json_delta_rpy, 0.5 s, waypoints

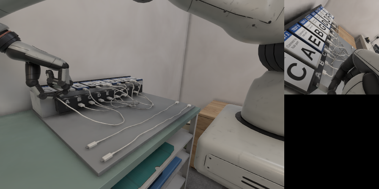R 645 267 95, -9 -9 -99, -13 -99 10, 0, tips 24 58 155, 27 75 157, 9 65 88, -14 62 80, -31 59 72. Base. Camera 123 427 254, 62 -74 -27, -76 -65 5

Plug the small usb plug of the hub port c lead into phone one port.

{"arm": {"position": {"x": 4.1, "y": -0.4, "z": 0.5}, "rotation": {"roll": -0.2, "pitch": -0.3, "yaw": 0.1}, "thumb": {"thumb_x": 2.1, "thumb_y": 9.0, "thumb_z": -5.0}, "index": {"index_x": 1.9, "index_y": -9.2, "index_z": -4.9}, "middle": {"middle_x": 0.0, "middle_y": -0.2, "middle_z": -0.7}, "ring": {"ring_x": -0.3, "ring_y": 0.3, "ring_z": -1.0}, "little": {"little_x": 0.2, "little_y": 0.3, "little_z": -0.4}}}
